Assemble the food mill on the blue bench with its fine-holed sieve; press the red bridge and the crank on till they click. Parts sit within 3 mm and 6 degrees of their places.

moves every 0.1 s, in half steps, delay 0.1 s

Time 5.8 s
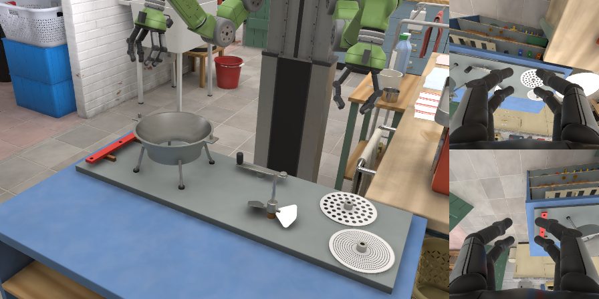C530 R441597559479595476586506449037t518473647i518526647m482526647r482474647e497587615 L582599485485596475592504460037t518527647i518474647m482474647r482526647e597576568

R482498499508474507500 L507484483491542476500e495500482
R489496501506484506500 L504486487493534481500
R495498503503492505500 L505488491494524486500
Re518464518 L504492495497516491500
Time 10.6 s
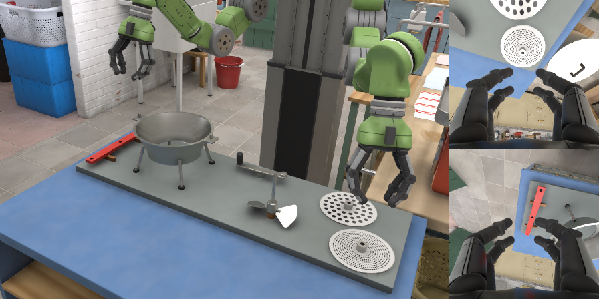C530 R437597527478595480594515468037t518473647i518526647m482526647r482474647e496586580 L574614407496594467599499486037t518527647i518474647m482474647r482526647e590580500

L498534499
L499518502498500501500
hold
L501500502
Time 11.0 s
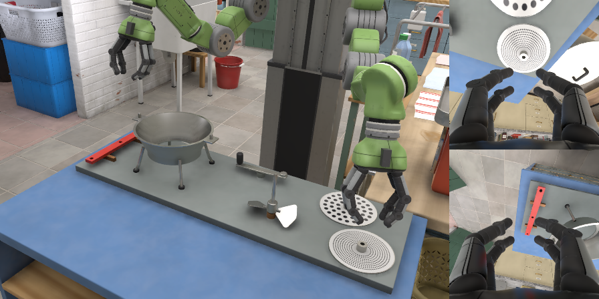C530 R437597527478595479594515468037t518473647i518526647m482526647r482474647e496586580 L573623406496594466599500488037t518527647i518474647m482474647r482526647e590583501

hold
hold
hold
L498516499
L497534495
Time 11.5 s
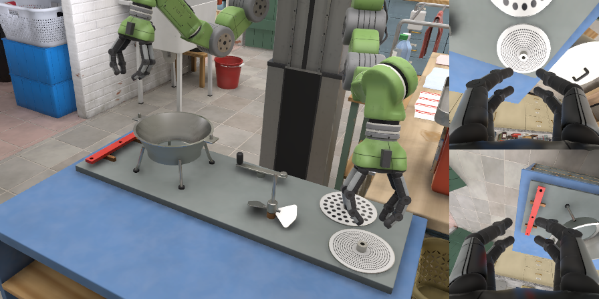C530 R437597527478595480594515468037t518473647i518526647m482526647r482474647e496586580 L574623406496594466599500488037t518527647i518474647m482474647r482526647e590583501

L498548491
L498552491
L500548494
L501538498
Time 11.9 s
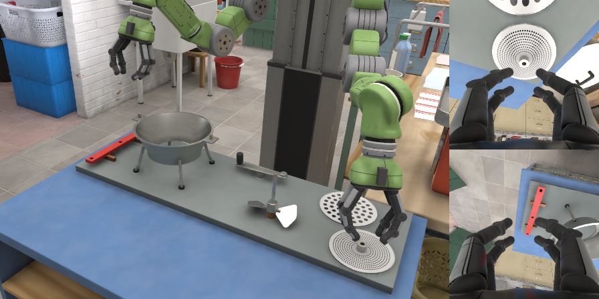C530 R437597527478595480594515468037t518473647i518526647m482526647r482474647e496586580 L573633404496594466599500488037t518527647i518474647m482474647r482526647e590585500

L501530502
L499522504
L499512502
hold
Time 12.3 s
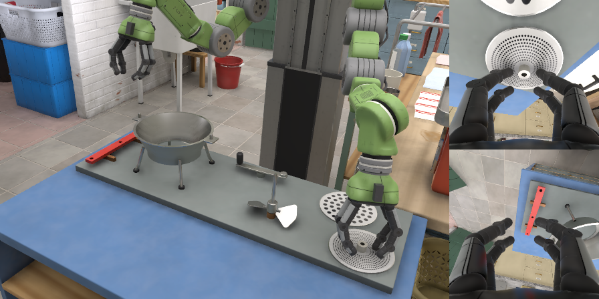C530 R437597527478595479594515468037t518473647i518526647m482526647r482474647e496586580 L573640403496594466599500488036t518527647i518474646m482474647r482526647e590586501

hold
Lt500499500i500498501
Lt500496500i500502501m500503500r500497500
L501502502t500491500i500508500m500509500r500491500
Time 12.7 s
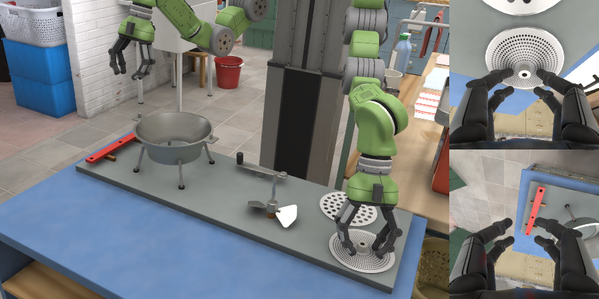C530 R437597527478595479594515468037t518473647i518526647m482526647r482474647e496586580 L573640403496594466599500488036t518527647i518475646m482474647r482526647e590586500

L501498502t500487500i500512500m500512500r500488500
Lt500488500i500513500m500512500r500488500
Lt500496499i500505499m500505499r500495499
R501498502 Lt500495497i500507496m500507496r500493496
